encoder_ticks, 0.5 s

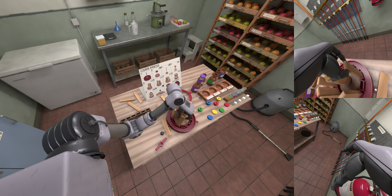R joints 32 93 125 89 -85 35, 423 -451 501, 0 0 -100, 100 0 0, 96, tips 15 -12 123, 26 105 124, 5 106 125, -16 106 122, -40 102 103. L joints 23 9 111 38 -101 -32, 531 223 186, 4 -3 -100, -66 75 -5, 14, tips 14 -26 124, 22 -65 126, 5 -45 63, -12 -43 56, -28 -40 51. Torso joints 785. Base. Head 65 54. Camera 190 66 789, 24 53 -81, 91 -42 0
2413,3102,3469,3064,1086,2447,96,15,-12,123,26,105,124,5,106,125,-16,106,122,-40,102,103,2304,2148,3316,2477,896,1687,14,14,-26,124,22,-65,126,5,-45,63,-12,-43,56,-28,-40,51,785,0,0,2048,2793,2664

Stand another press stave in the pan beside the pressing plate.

2413,3102,3469,3065,1087,2447,96,15,-12,123,26,105,124,5,106,125,-16,106,122,-40,102,103,2291,2145,3306,2476,912,1667,0,18,-38,121,21,-53,122,5,-45,63,-12,-43,56,-28,-41,51,785,0,0,2048,2793,2664
